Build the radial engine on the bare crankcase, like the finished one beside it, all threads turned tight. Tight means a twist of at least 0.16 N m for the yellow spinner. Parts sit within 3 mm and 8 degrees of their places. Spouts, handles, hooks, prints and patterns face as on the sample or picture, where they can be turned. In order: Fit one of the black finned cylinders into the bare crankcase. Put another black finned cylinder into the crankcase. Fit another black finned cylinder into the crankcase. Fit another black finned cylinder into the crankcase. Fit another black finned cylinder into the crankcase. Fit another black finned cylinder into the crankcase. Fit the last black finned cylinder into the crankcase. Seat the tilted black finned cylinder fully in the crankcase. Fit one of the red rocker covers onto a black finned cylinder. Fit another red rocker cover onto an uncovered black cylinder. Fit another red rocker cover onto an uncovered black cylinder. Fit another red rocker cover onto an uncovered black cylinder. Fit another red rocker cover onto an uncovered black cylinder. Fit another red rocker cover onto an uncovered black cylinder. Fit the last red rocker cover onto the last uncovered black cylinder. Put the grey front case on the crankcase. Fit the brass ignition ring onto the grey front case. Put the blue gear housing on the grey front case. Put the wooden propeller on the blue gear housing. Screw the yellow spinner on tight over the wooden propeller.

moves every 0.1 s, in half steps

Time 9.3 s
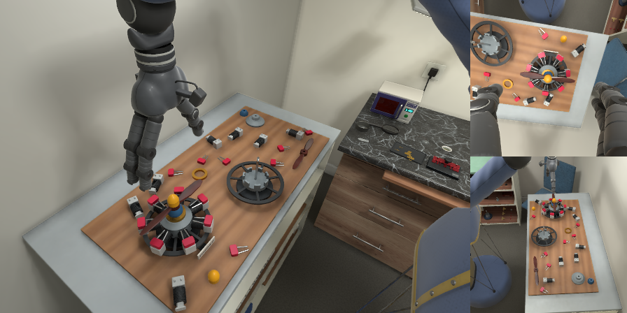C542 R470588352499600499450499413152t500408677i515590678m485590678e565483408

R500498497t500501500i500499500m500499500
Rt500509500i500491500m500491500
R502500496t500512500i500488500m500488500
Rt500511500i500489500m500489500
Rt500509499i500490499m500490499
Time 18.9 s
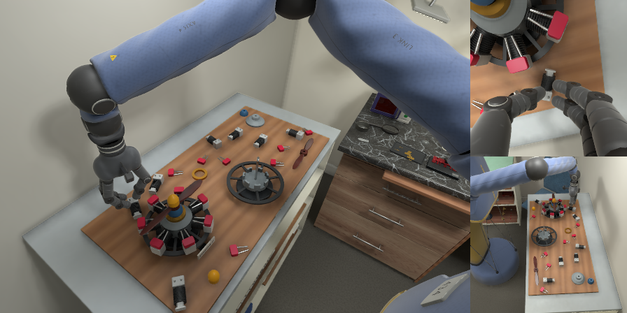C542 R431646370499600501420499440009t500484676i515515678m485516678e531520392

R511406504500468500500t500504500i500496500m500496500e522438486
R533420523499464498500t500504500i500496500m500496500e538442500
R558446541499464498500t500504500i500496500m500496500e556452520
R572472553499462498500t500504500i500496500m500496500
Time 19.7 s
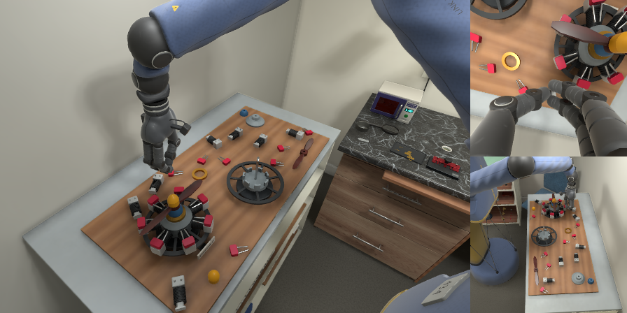C542 R458631388499600500464500407000t500493675i515507677m485507677e557501401

R590498531500464497500t500527484i500478489m500479489e572478527
R596498522500464500500t500521488i500483492m500483492e575480528
R598502512499462498500t500515492i500488495m500488495e581498538
R598500502500462497500t500508495i500493497m500494497e581514546
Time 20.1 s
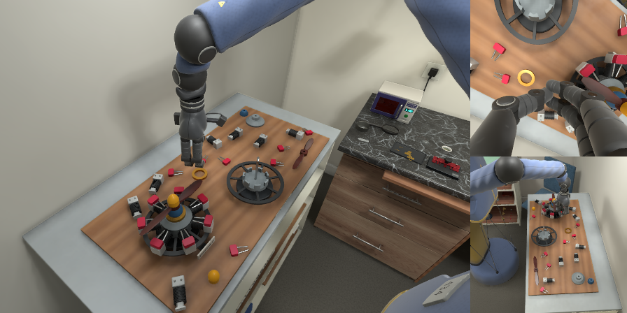C542 R479632393499600500492500400000t500496674i515505676m485505676e575496408

R598502495500462497500t500503498i500498499m500498499e580508537
R598504489499462498500t500497501i500502501m500502501e577500527
R594510487500464497500t500496501i500504501m500503501e578522538
R577524488502470499500t500497501i500503501m500503501e559540540
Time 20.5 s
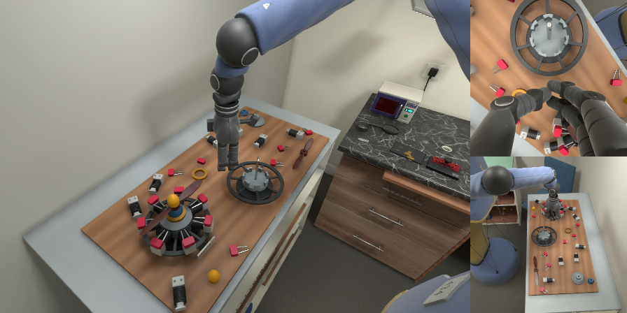C542 R500634391499600500520500402000t500493675i515507677m485507677e593498416

R558540493499476498500e536536530
R529538495499486498500t500504498i500497499m500498499
R509526495t500515493i500488495m500489495
R501512494t500524486i500480490m500481490
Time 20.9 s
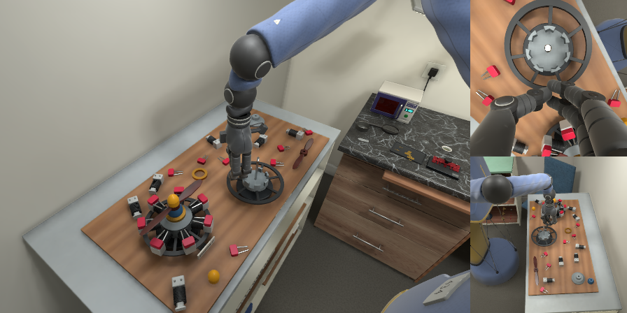C542 R505641391499600500528500404000t500495674i515506676m485506676e598504420

Rt500521488i500483491m500483491
Rt500514492i500488494m500488494
Rt500507496i500493497m500493497
R499496498t500504498i500496499m500496499
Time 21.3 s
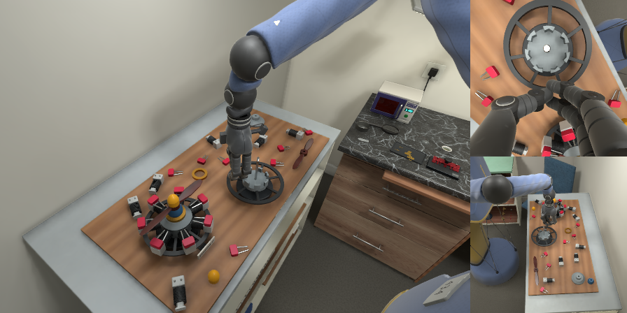C542 R506642391499600500528500404000t500496673i515505676m485505676e597504420

R496486498500502500500t500495500i500505501m500505501
R490474500502506499500t500477502i500521502m500521502
R471466508502518499500t500472503i500532502m500529502
R445464515500528500500t500469503m500528502
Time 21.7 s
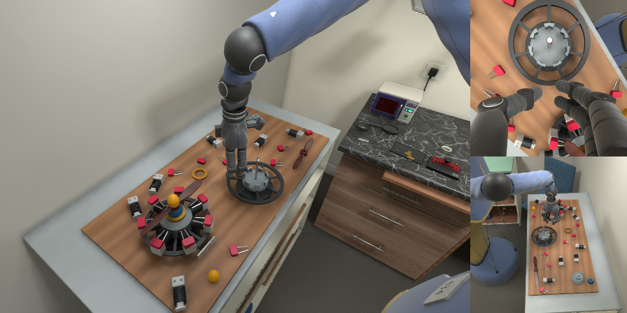C542 R501636392500600500519500402030t500474676i515527679m485526678e596502419

R429478520500534500500t500482501i500517500e454504490
R425494521500536500500m500508500e443512491
R423504522500536500500e441522496
R423508522501536502500e438528495
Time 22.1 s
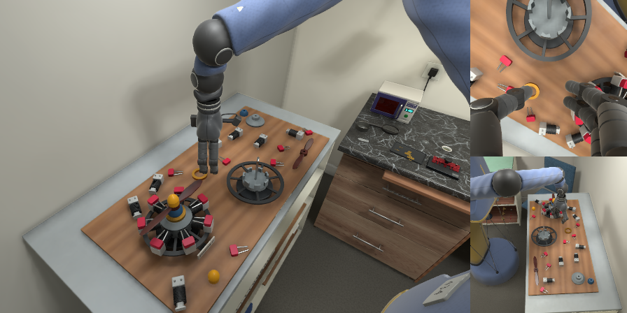C542 R487635397500600499496499400055t500461676i515538678m485538679e584504417

R424512516501536502500e437532494
R423512509501536502500t500501500i500499500m500499500
R422512500503536500500
R421514490503536500500
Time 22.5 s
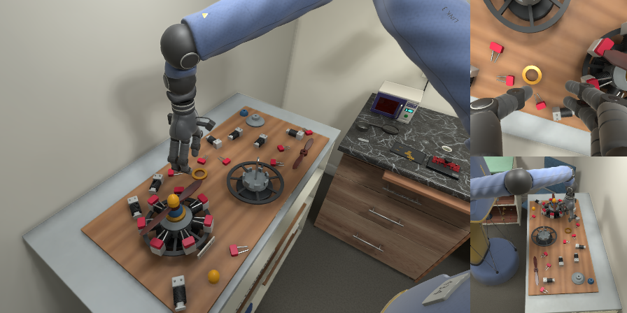C542 R467639400500600499465500406054t500461676i515537678m485537679e570510414

R423516479502536503500
R425514469502536503500e434532480
R432514459501536502500e433530476
R436512451501536502500e436532476
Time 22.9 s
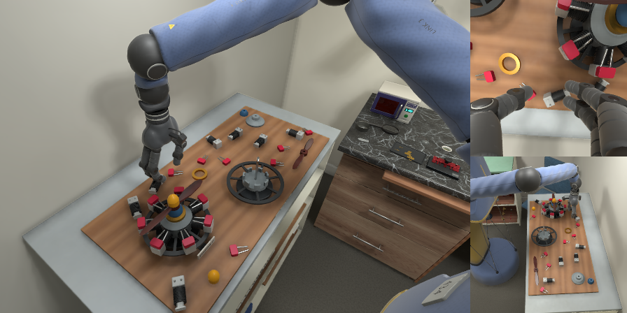C542 R452642393500600500441500419053t500461676i515537678m485537679e555517410

R441514444501536502500e439536477
R444514442501536502500e442534474
R446514438501536502500e442532471
R446512438501536502500
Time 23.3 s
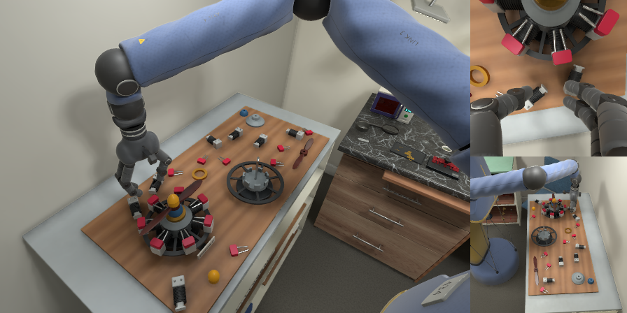C542 R439646381500600500421500439053t500461676i515537678m485537679e542523404

R450512440501532502500
R458514449501526502500
R470514465500516500500
R485514481
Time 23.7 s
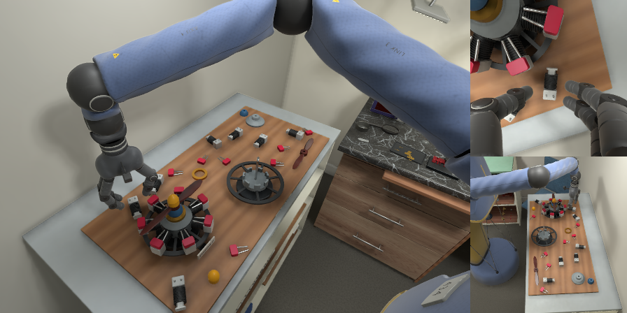C542 R431650372500600501412500453053t500461676i515537678m485537679e532529398

R495506494
hold
hold
R499498496
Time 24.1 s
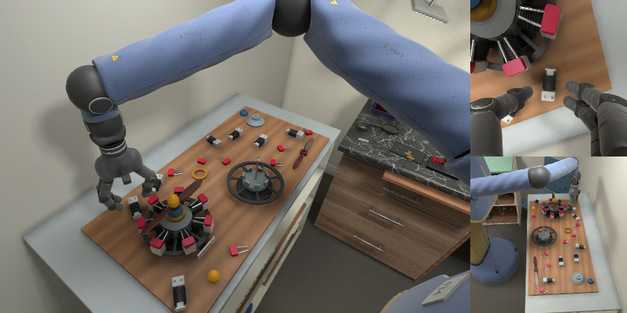C542 R431650372500600501412500453053t500461676i515537678m485537679e531530398

R499498496
hold
R500500497t500504501i500495500m500494500
R500502497
R500510497501502502500t500505500i500495500m500494500
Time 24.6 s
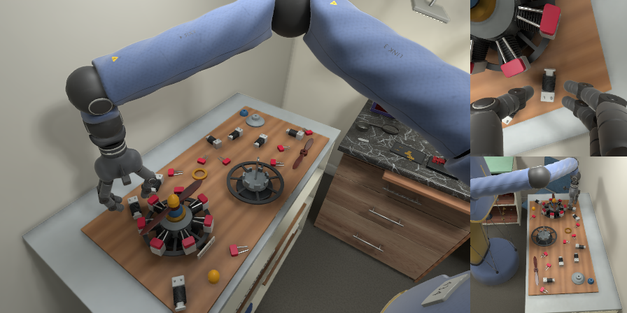C542 R431651371500600501412500453047t500464677i515534678m485533679e531530398

R500516497t500506500i500495500m500494500
R502522499500502500500t500506500i500495500m500494500e493516501
R500522497t500505500i500495500m500494500e493518501
R499520496t500506500i500495500m500494500e493520501
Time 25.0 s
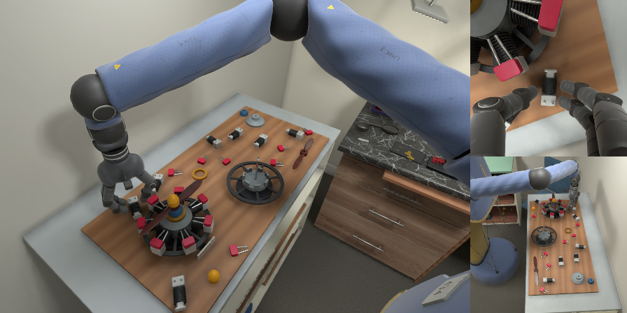C542 R431655372499600501411500454035t500470677i515528678m485527678e530533398

R500514497t500506500i500495500m500494500e496514501
R499508498t500506500i500495500m500494500e497508500
R499504498t500506500i500495500m500494500
R500504497t500501500i500495500m500494500
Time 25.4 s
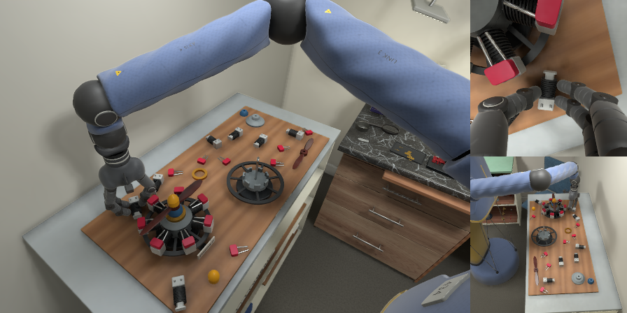C542 R431658372499600501411500454023t500476677i515523678m485521679e530534398

Ri500495500m500499499
Rt500502499i500499500m500497499
R500500497500502500500t500514495i500493497m500489496
Rt500524490i500485494m500481493
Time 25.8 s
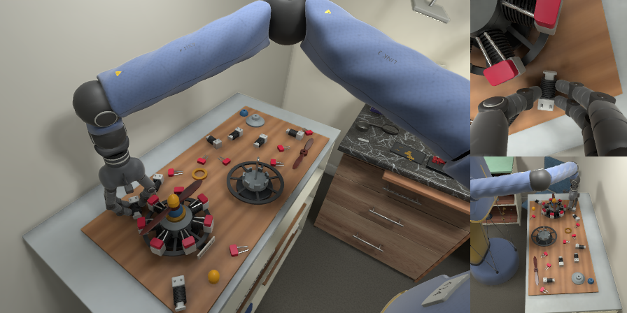C542 R431658372499600501411500455021t500477677i515520678m485520679e530534398

Rt500531485i500478490m500475489
R500496497
R500488497t500529486i500479491
R500470497500498500500
R500446497500494500500
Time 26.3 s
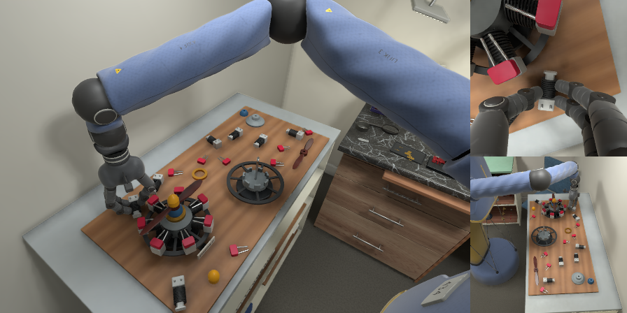C542 R431656372499600501411500454019t500479676i515520677m485520678e531533398

R500426497500486500500
R502416499500474500500e511444484
R515416509500466500500e523438490
R534428524500464500500e539446508
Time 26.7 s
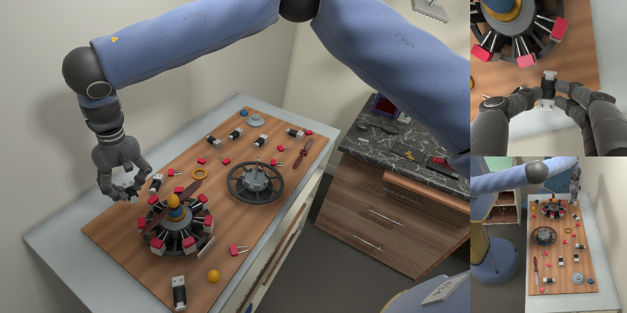C542 R432639372499600501421499439019t500479676i515520677m485520678e535520396

R554452539499464498500e551460523
R565476548499464498500e557472531
R571492549499464498500e561480536
R574498549502464499500e563484535
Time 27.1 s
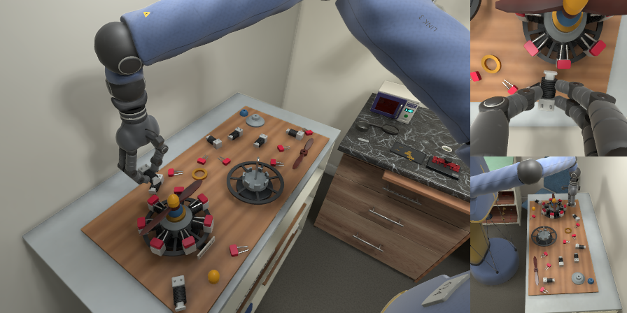C542 R445633382499600500440499420019t500479676i515520677m485520678e549512403

R574498546502462499500e564484534
R578500538499462498500e566486532
R580498531499464498500e567484531
R584498526502464499500e568486528
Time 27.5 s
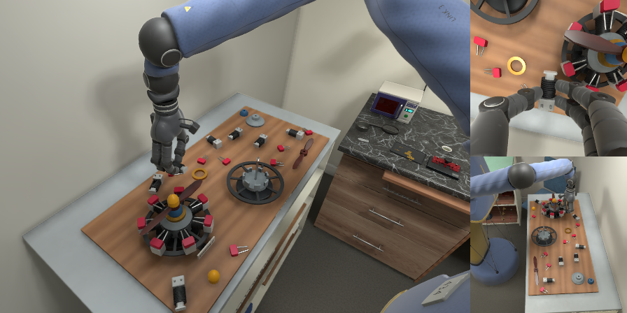C542 R463633391499600500465499406019t500479676i515520677m485520678e565508410

R586498516502464499500e571486526
R589500510499464498500e571486523
R590500501499464498500
R588498495500462497500
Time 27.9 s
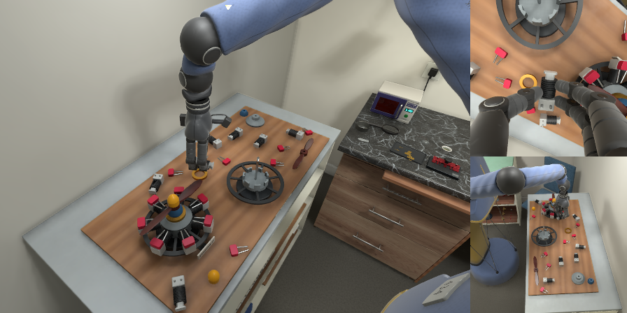C542 R482634394499600500492500400019t500479676i515520677m485520678e581504416

R588502490500462497500
R587506488499464498500
R578518490500468500500e558502516
R562534492500472500500e538510513
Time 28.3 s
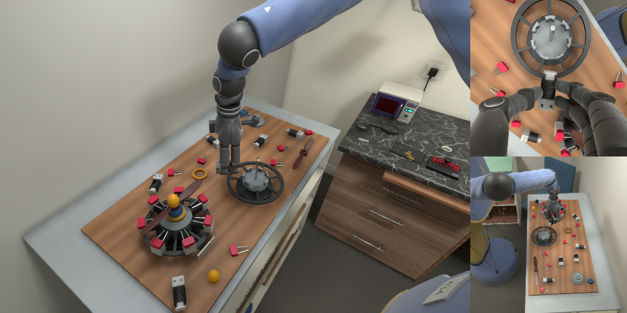C542 R500636393499600500519500402019t500479676i515520677m485520678e596502419

R541538494500480497500
R518532496
R502518496500498500500
R499506496500500500500
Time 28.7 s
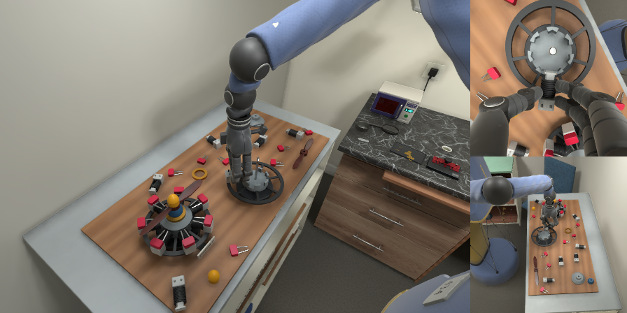C542 R506643392499600500529500404019t500479676i515520677m485520678e598505421

hold
hold
hold
R500500497500494500500
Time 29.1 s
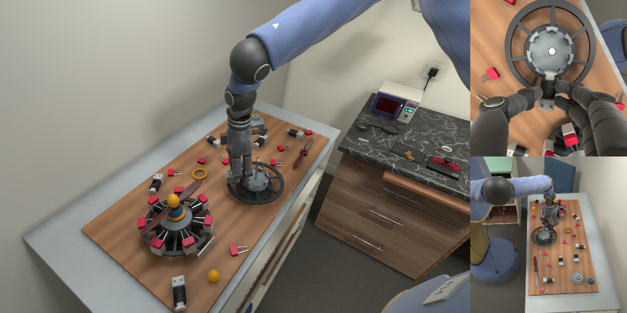C542 R506643392499600500528500404019t500479676i515520677m485520678e598505421

R502504496498488501500
R502506496500490503500
R500508497
R500508497500500503500
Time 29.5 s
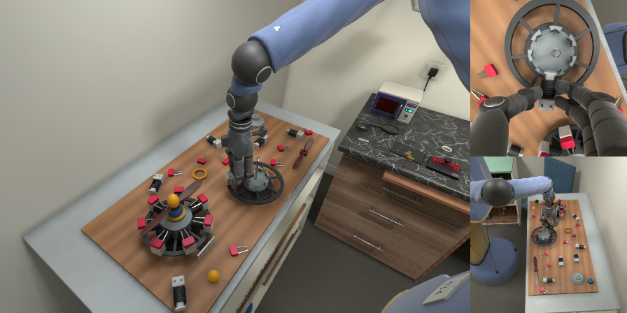C542 R506645392498600500534500406019t500479676i515520677m485520678e598507422

R500510497498500507500
R500512497497500510500
R503516498497500510500e531538524
R500518497498500507500e527550528
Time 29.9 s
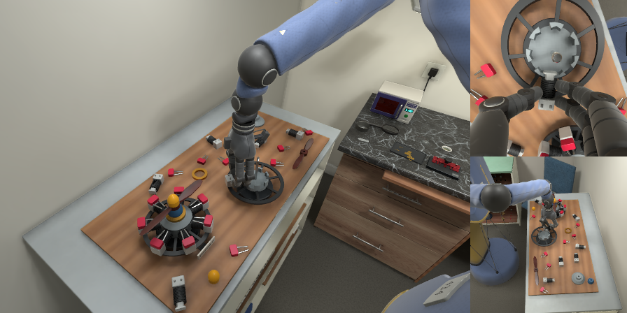C542 R506648392493600498534501406019t500478676i515519677m485520678e603511425

R499520496499500506500e521552527
R498520497e512538519
R500518497e506522511
R499516496498500501500
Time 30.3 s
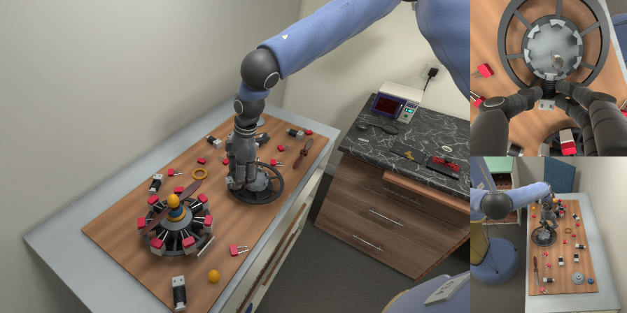C542 R506650392491600498534501406019t500479676i515520676m485520678e604516427

hold
R500516497
R500516497500500500500
hold
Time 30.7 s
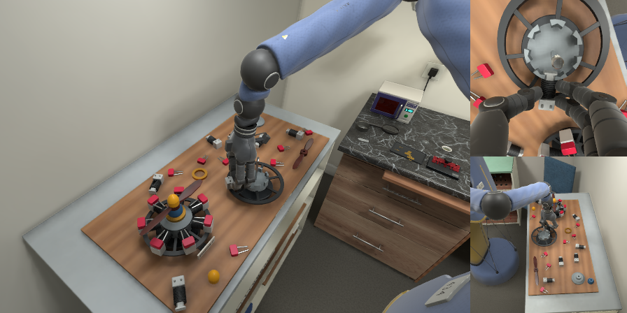C542 R506650392491600498534501406019t500479676i515520676m485520678e604516427

hold
R499510496499500496500t500515495i500489497m500487496
R498504497503500490500t500501500i500499500m500499500
R496500495503500490500t500499500i500501500m500501500
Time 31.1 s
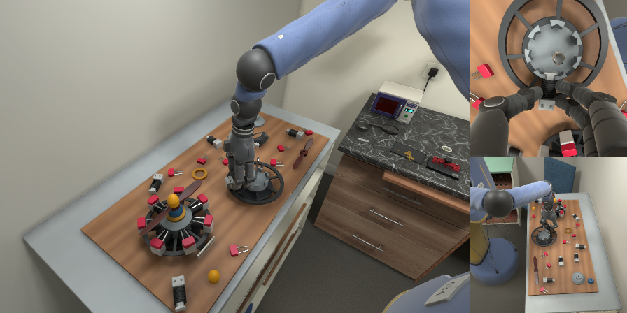C542 R506650392495600499534501406020t500478676i515520677m485521679e600515426

R498498494502500493500t500497500i500502500m500502500
R499490496t500496500i500503500m500503500
R499480498t500492500i500509500m500510499
R493462501500496500500t500486500i500514501m500515499
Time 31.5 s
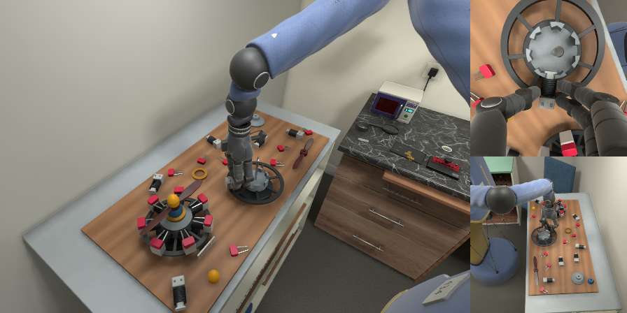C542 R506648392498600500534500406029t500473676i515524677m485525679e598513425

R481450502500490500500t500489500m500512499
R459456506500480497500t500493500m500507500e476474483
R440474514500470497500e453480478
R428490518502466499500e442492481
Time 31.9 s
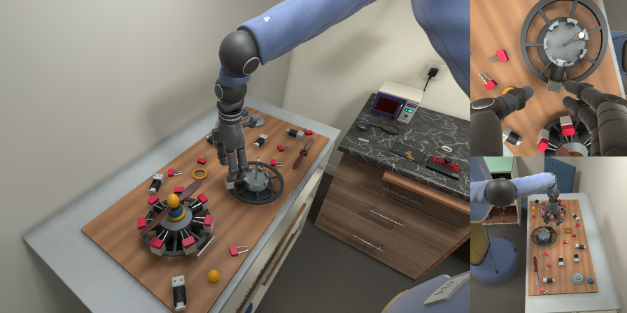C542 R498640394499600500548500412051t500463676i515536678m485536678e593508421

R428502518500464500500e441502486
R431508516500464500500e439504484
R431508513501466502500
R429508507501466502500
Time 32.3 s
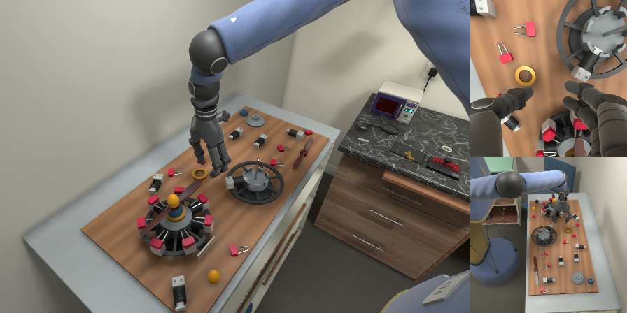C542 R482641398500600499569499428052t500462676i515536678m485537678e580508417

R430510504501464502500i500501500
R427512501503464500500
R426510497503464500500
R428508493501466502500
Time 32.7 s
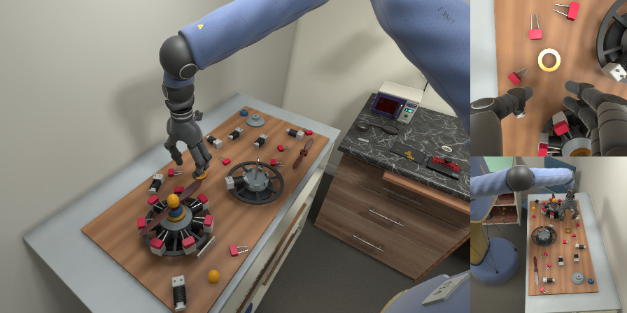C542 R466644399501600500586499450052t500462676i515537678m485537678e564509411

R429508490501466502500e434508468
R429510487501464502500e433508463
R429510484501464502500e435512462
R433512486501468502500e442524471
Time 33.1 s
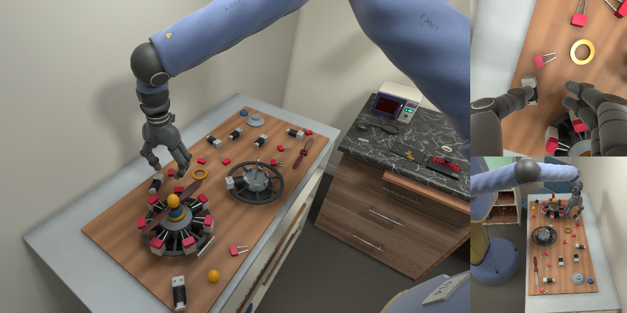C542 R451647397500600500597500475052t500462676i515537678m485537678e550511403

R439510487501474502500e452542487
R460512491501484502500e468540497
R481514495501494502500
R494504495501498502500
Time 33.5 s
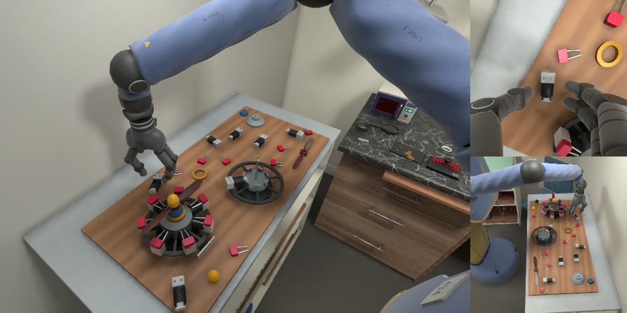C542 R441650396500600500599500488052t500462676i515537678m485537678e542517400

R499500496
hold
hold
R500504497t500504500i500496500m500495500
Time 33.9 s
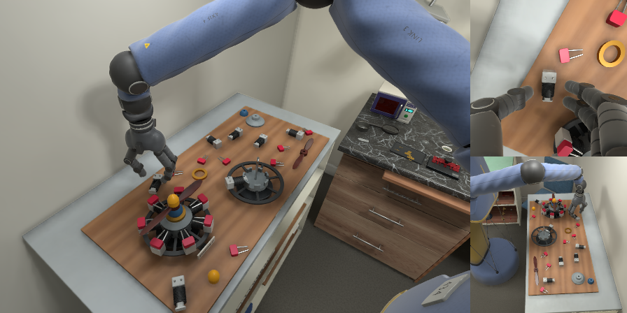C542 R441650396500600501599500488052t500462676i515537678m485537678e542517400

R500510497
R500520497t500504500i500496500m500495500
R499528498t500504500i500496500m500495500
R498526497t500504500i500496500m500495500
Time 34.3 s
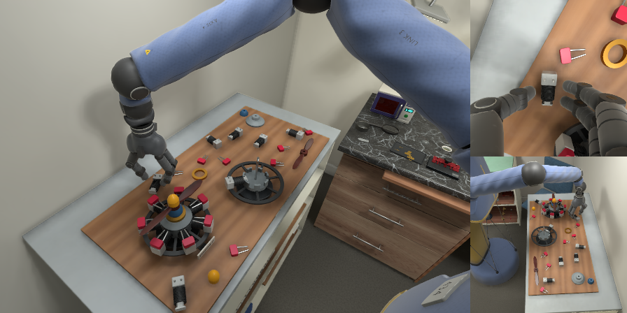C542 R441655396500600501599500488043t500467676i515532678m485531678e541520401

R498520497t500504500i500496500m500495500
R500514497t500504500i500496500m500495500
R500508497t500504500i500496500m500495500
Rt500504500i500496500m500495500
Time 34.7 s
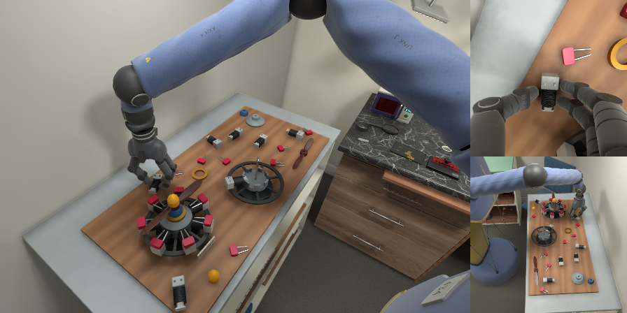C542 R441659396500600501599500488032t500472676i515528678m485525678e540522402

R500498497t500504500i500496500m500495500
Rt500504500i500496500m500495500
Rt500504500i500496500m500495500
Rt500499500i500496500m500499500
